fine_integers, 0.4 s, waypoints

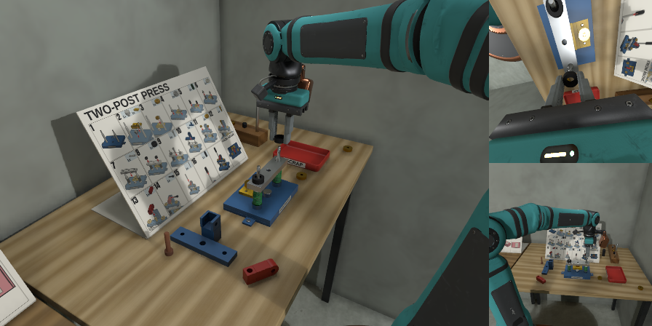R 340 -371 161, 0 0 -100, 96 -27 0, 26. Camera 245 383 530, 20 -84 -51, -97 -24 1
34048,-37104,16071,-25054,-18920,37,2616

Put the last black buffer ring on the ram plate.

34018,-36856,15481,-25035,-18906,-3,0
